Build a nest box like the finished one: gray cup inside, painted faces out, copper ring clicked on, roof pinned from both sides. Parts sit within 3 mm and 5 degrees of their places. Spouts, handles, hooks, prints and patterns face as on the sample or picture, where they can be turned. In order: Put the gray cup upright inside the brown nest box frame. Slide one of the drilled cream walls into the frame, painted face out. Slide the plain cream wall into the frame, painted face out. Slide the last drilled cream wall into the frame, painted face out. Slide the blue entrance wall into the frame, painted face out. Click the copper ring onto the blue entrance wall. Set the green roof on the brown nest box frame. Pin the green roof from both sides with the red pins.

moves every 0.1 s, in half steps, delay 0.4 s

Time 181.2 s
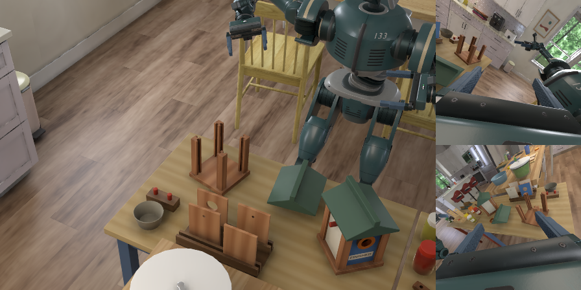C540 R521743666505534406403522502110e541735789 L628744614407514535528465589110e701801625

hold
B503499500
B510495500
B520489501
B531484501
B540480502
B546476502
B551474502
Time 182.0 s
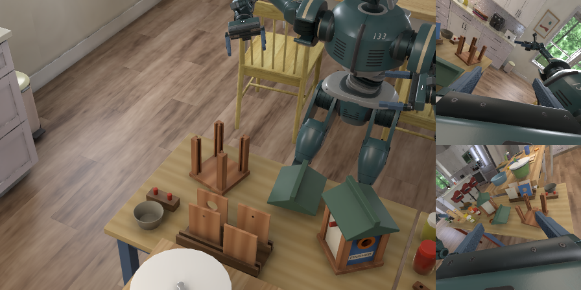C540 R519743665505533406403522502110e540735788 L626744612407514535528465589110e700801624

B555472502
B557471502
B557471502
B555472502
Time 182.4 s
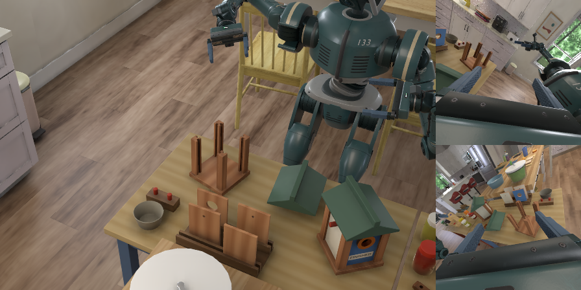C540 R502743652506534406403522502110e524735777 L609744600407514534528465590110e685801614

B551474502
B546476502
B539480501
B530485501
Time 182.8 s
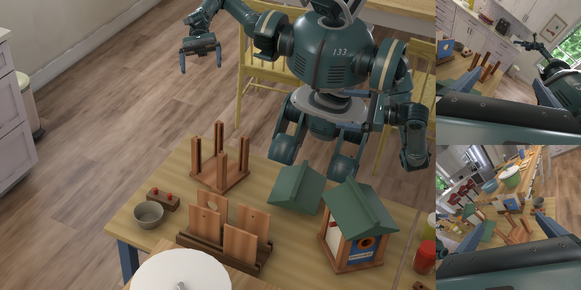C540 R479743634507534406403523501110e501735760 L586744584407514534527465590110e663801598

B520490501
B510494501
hold
hold
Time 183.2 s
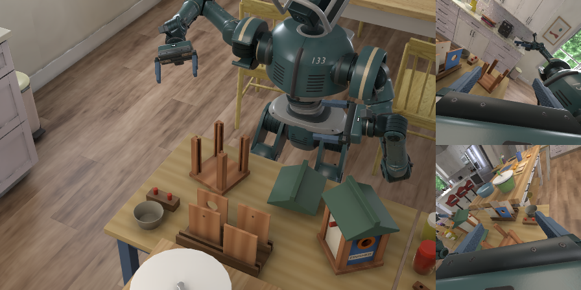C540 R461743621507534406403523501110e481735746 L569744570407514533527465590110e644801584

hold
hold
hold
hold
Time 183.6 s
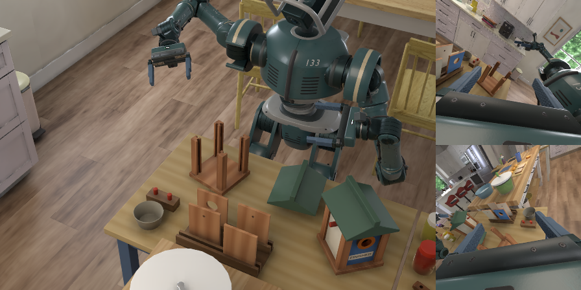C540 R458743618507534406403523501110e475735742 L566744568407514533527465590110e639801581

hold
R496514483506504500500
R493530463515506498500
R489548444526510496500e435452447
R484560430532512494500e411470418
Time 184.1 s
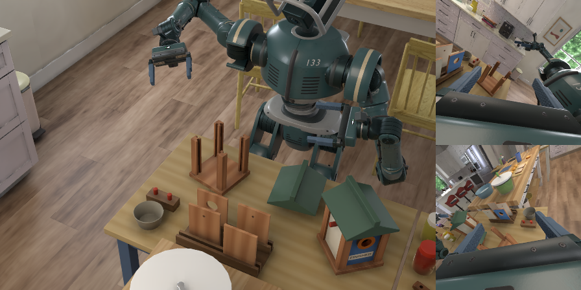C540 R458743618507534406403522501110e476735742 L566744568407514533527465590110e639801581

R483564421532514494500e402500399
R483564421532516494500e402544387
R480562423532518494500
R480560423532518496500
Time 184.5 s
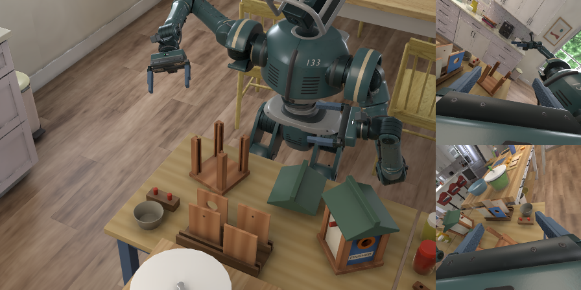C540 R457750611504544410403524508110e467727735 L566744568407514533527465590110e639801581

R480562423534516496500
R483562421534514494500e473578351
R484562422534514494500e491558362
R486560422534514496500e505542365
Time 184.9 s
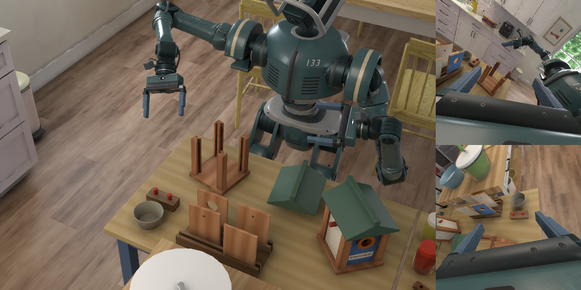C540 R453764593498565424406525524110e446736710 L566744568407514533527465590110e639801581

R486562422534516494500
R486560422532516494500
R486560424532514494500e534502381
R485558426532512496500e542488383
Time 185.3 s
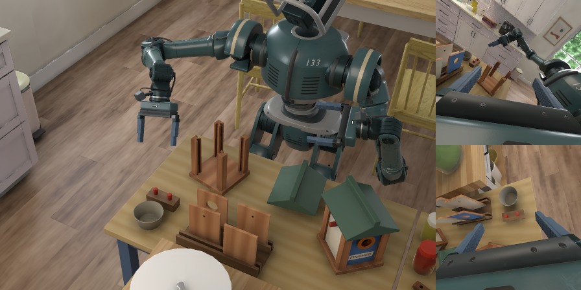C540 R449778576494583444411521541110e439754678 L566744568407514533526465590110e639801581

R487552435530512497500
R490548442526512496500
R489544452522510495500
R490538465517506498500
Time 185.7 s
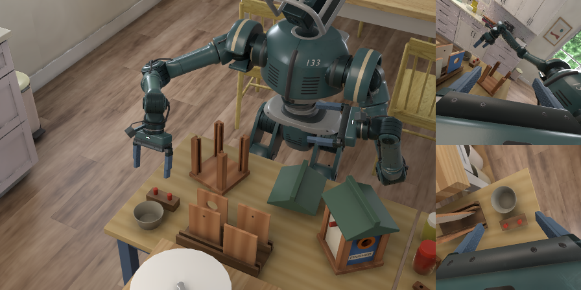C540 R447793559494595468418513555110e444759649 L566744568407514533527465590110e639801581

R493526478510504500500
R494510490504502501500
R497500497
hold
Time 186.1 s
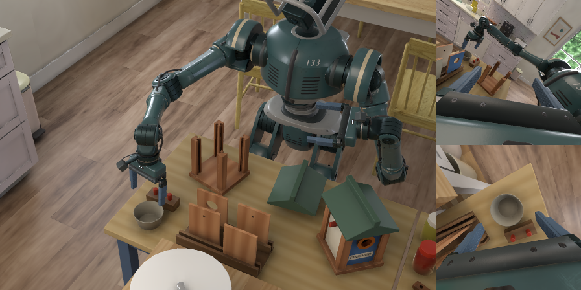C540 R445804546496599490423503564110e457756626 L566744568407514533527465590110e639801581

hold
R500516502
R501534502
R501548502
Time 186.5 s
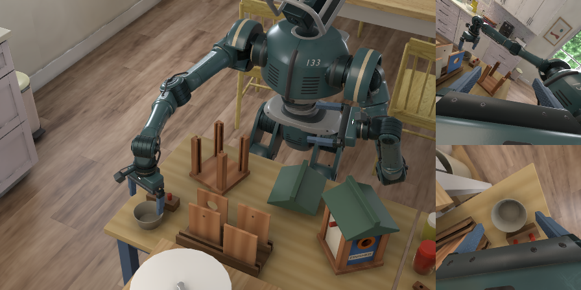C540 R444808544495600495424500565110e463754620 L566744568407514533527465590110e639801581

R502552500
R502544500
R500528498
R500514500
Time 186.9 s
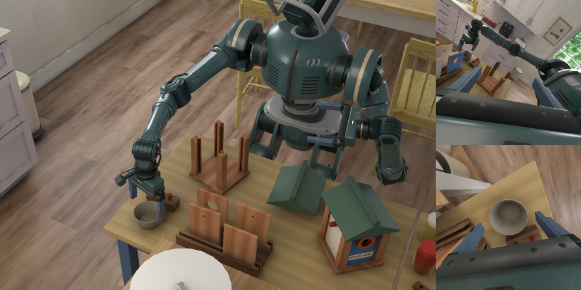C540 R444812544495600495424500565110e463756620 L566744568407514533527465590110e639801581

hold
hold
R498498500500500500474
hold
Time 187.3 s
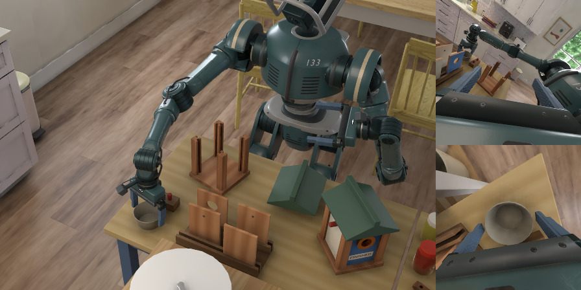C540 R444821544495600495424500565110e464760620 L566744568407514533527465590110e639801581

hold
hold
hold
hold
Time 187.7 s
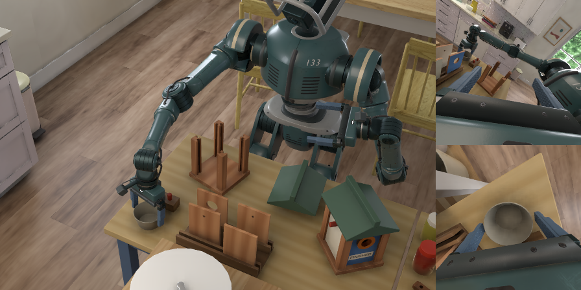C540 R444821544495600495424500565102e464760620 L566744568407514533527465590110e639801581

hold
R500500500500500500490
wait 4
R503478503
R509454506
R520432517498500500500
R535420532
R545418544499500498500
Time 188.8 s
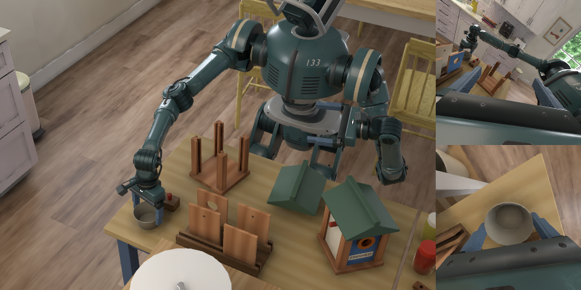C540 R444821544495600495424500565091e464760620 L566744568407514533527465590110e639801581

R553424550499500498500
R559430554496500499500
R560434556
R563438561499500498500e475480535
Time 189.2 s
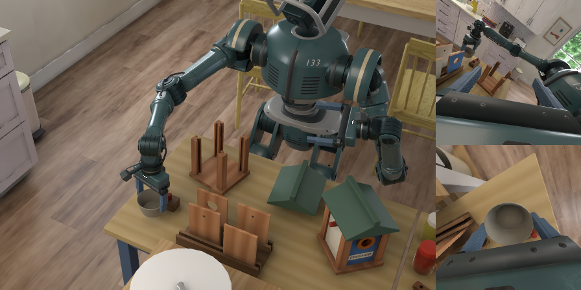C540 R449807548495600494424500565091e457757626 L566744568407514533527465590110e639801581

R565442564499500498500e472458536
R568450566e472442538
R569454569e481444528
R568460573504500499500e486452523
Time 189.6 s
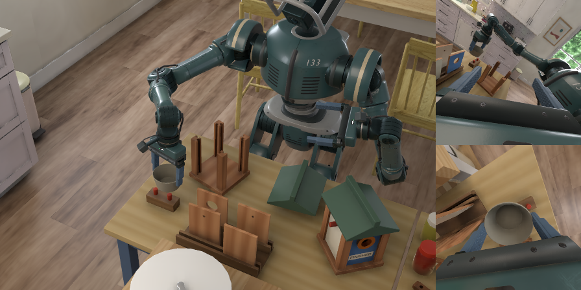C540 R461791559495599491424503565091e450755636 L566744568407514533527465590110e639801581

R570468575506500500500e491454520
R569478577e494462517
R569492577504500499500e497466514
R565520572506502500500e498480508
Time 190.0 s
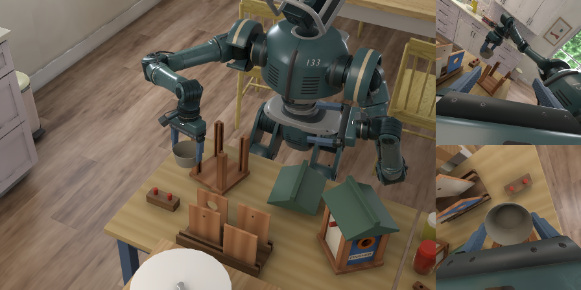C540 R476779573496599489424504565091e444745644 L566744568407514533527465590110e639801581

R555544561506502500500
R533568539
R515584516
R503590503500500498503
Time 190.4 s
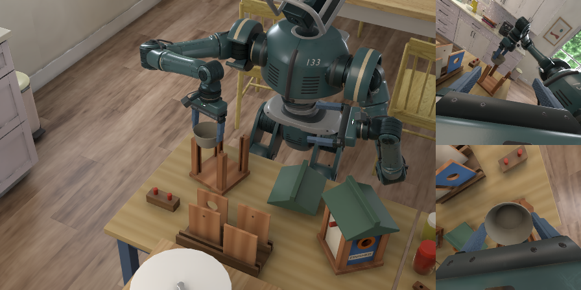C540 R491774590495600492424502565091e443736648 L566744568407514533527465590110e639801581

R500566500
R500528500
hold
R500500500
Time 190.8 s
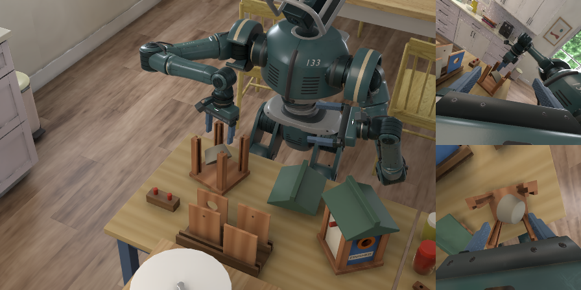C540 R499788599495600494425500566081e442740648 L566744568407514533527465590110e639801581

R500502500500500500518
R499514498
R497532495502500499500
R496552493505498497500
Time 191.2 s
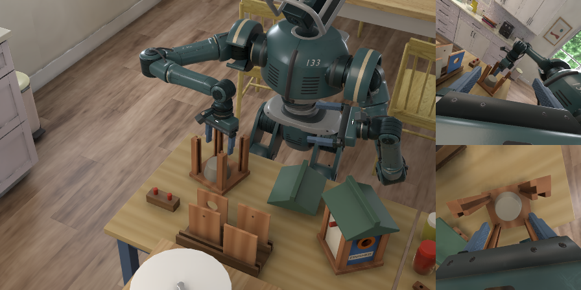C540 R499796599496600494425501566084e442745649 L566744568407514533527465590110e639801581

R494566490503498497500
R495568495503500497500
R499562498
R500548500
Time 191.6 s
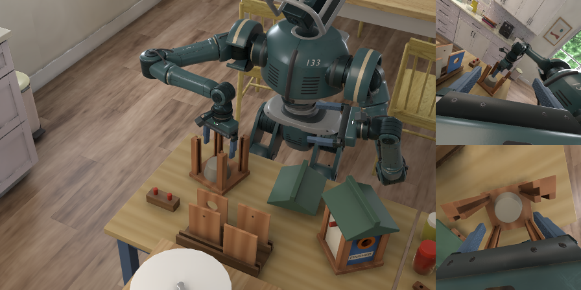C540 R499800599496600495425500566102e442747649 L566744568407514533527465590110e639801581

R500532500
R500516500
hold
R500500500
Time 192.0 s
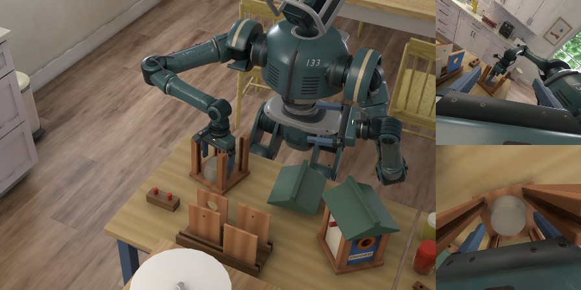C540 R498815598498600498424500565102e443754650 L566744568407514533527465590110e639801581

R500500500500500500475
hold
hold
hold
hold
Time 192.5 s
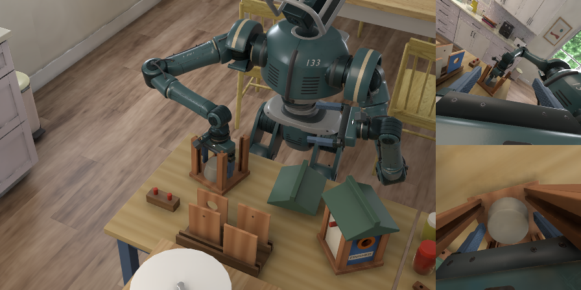C540 R498819598498600498424500565102e443756650 L566744568407514533527465590110e639801581

hold
hold
R500500500500500500494
hold
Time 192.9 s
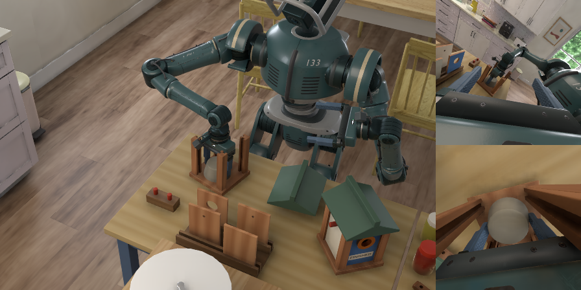C540 R498819598498600498424500565082e443756650 L566744568407514533527465590110e639801581

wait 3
R500480500500500500490 L509496488499500504500
R500456500 L519492472498500508500
R500438500 L529490458495500511500
R500432500e495460497 L535488451495500513500
R500428500e497462495 L529490458495498513500
R500426502e496466499 L520494470498498510500
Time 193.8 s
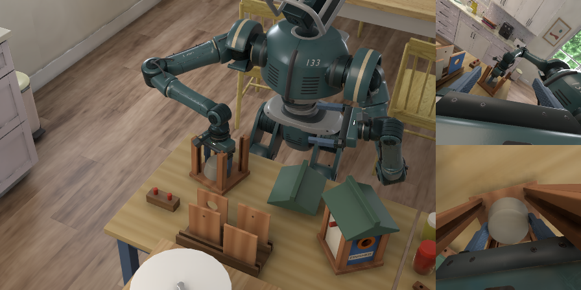C540 R498816598499600497424501565081e443755650 L567744566406512533527466590110e639801581

R500426502 L510498486499500506500
R500426500
R505424497496498493500
R511420497490496483500
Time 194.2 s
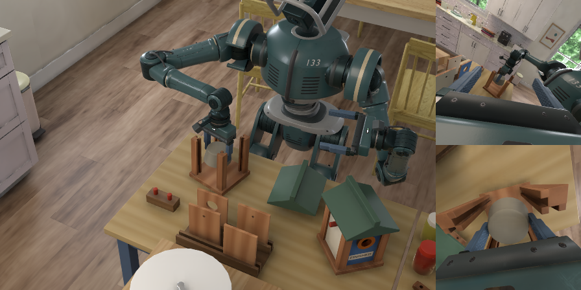C540 R498800598499600497424501565081e442748649 L574742557405505532529472591110e638801580

R516426494484494475500
R523434491483492471500
R530440489481492470500
R534444488481494468500
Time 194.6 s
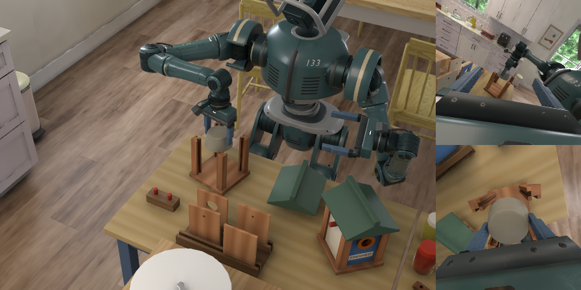C540 R499783597503600495424505565081e442740649 L575742556405503532530473591110e638801580

R541448485481494468500
R544452482481494468500
R550456482481492470500
R555460479481492470500
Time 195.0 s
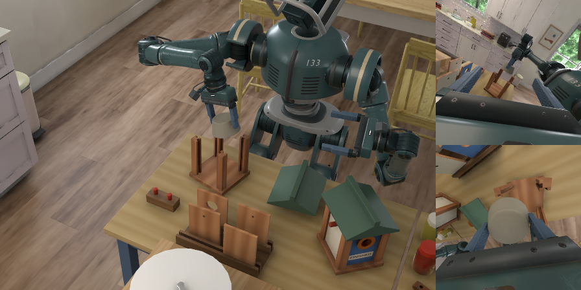C540 R504768595525595481425531558081e440738656 L574742556405503532530473591110e638801580

R557466477481492468500e501512494
R558470475481494468500
R558476473481494468500
R561478472479492468500
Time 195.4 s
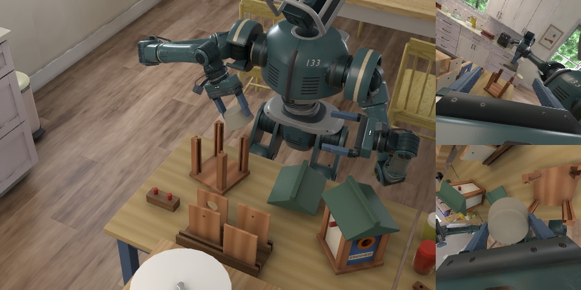C540 R515757591547583470432556548081e440740658 L574742556405503532530473591110e638801580

R559480471479492468500
R559484471481494468500
R557486469481494470500
R555486468481494470500
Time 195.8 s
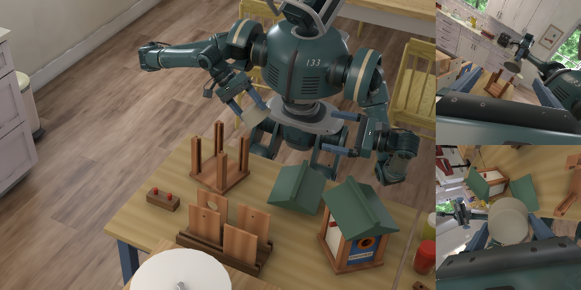C540 R528751585567564462446577535081e440743655 L574742556405503532530473591110e638801580

R554488466481494468500
R552490466481494468500
R550492463481494468500
R549492461481494470500
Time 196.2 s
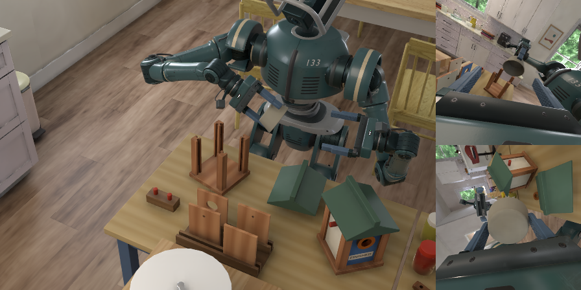C540 R541748578581540458464591519081e443752649 L574742556405503532530473591110e638801580

R543490459481494470500
R537490460481494470500
R527494467485494478500
R516496477489496485500
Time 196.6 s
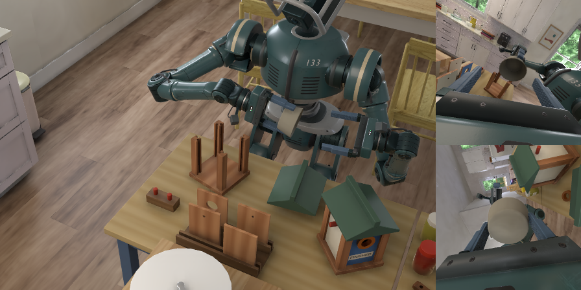C540 R552746570590513458487599504081e450764641 L574742556405503532530473591110e638801580

R507496489
R503498497499500498500
hold
hold
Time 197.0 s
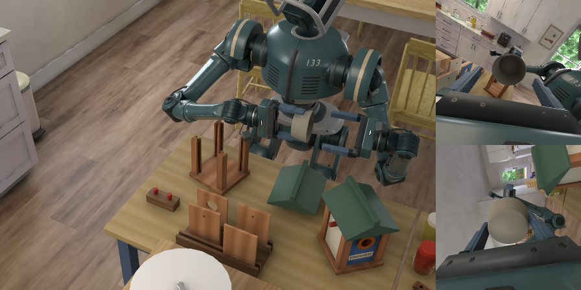C540 R560744562592491462506599491081e462780634 L574742556405503532530473591110e638801580

L482502506500500498500
L464504512
L451504516
L446506519
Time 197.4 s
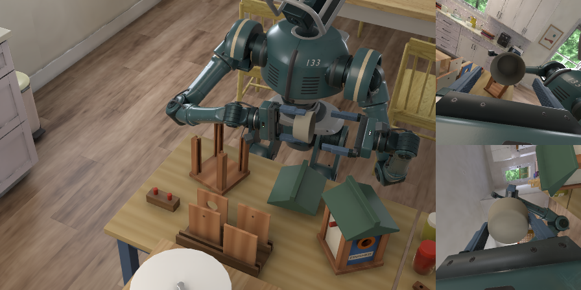C540 R560744561592488462508599489081e465783633 L574742556405503532530473591110e638801580

L457504516
L473502510
L486502505
Le491504502
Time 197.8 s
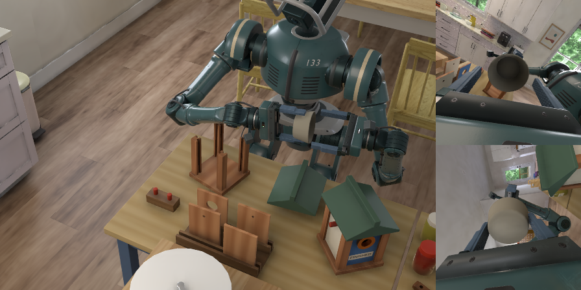C540 R560744561592488462508599489081e465782633 L566742559405504532530473591110e636802580

hold
L502500500500500500474
hold
L500500500
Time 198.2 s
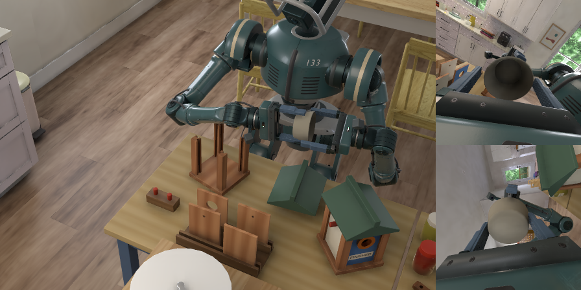C540 R560744561592488462508599489081e465782633 L560743561405504532530473591110e633803580

hold
hold
hold
hold
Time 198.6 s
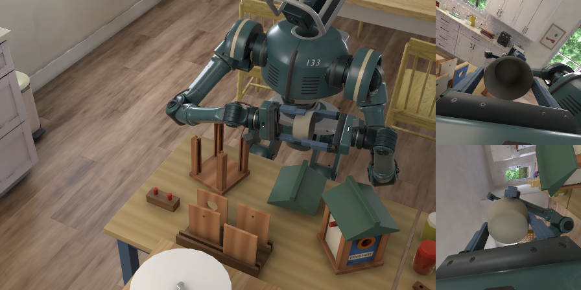C540 R560744561592488462508599489081e465782633 L561743561405504532530473591096e632803580

hold
R500500500500500500519
hold
hold
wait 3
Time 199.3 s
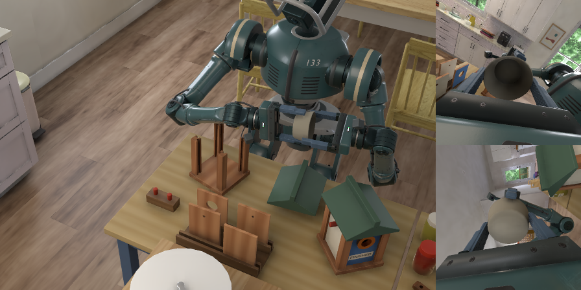C540 R560744561592488462508599489087e465782633 L561743561405504532530472591093e632803580

R493502504
R481502510
R468504513
R459504516
R461504517
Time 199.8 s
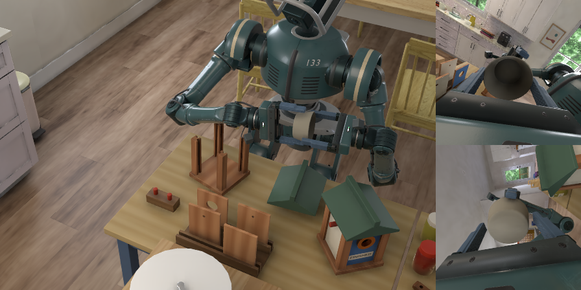C540 R560744561592488462508599489100e465783634 L561743561405504532530473591093e632803580

R468504513
R479504509
R491502504
hold
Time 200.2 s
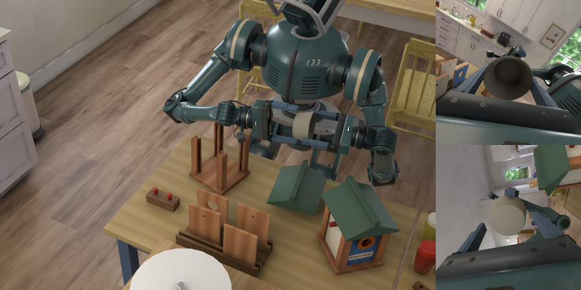C540 R554744564592488462508599489100e462784639 L561743561405504532530473591093e632803580

hold
R500500500
R491500504499498504500 L500490500499502498500
R476502513496498509500 L501470502496506493500
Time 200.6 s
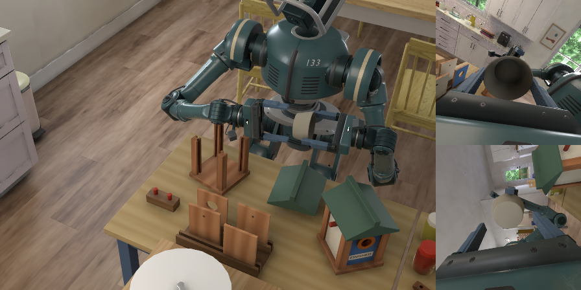C540 R549745566592488462508599489100e460785643 L561743561405504532530473591093e632803580

R456504520491498518500 L499446504491512487500
R437504530487494526500 L497424505486518482500
R423506534486492530500 L494410509484520480500e475388401
R421508536486494532500 L486406513483520477500e462378412
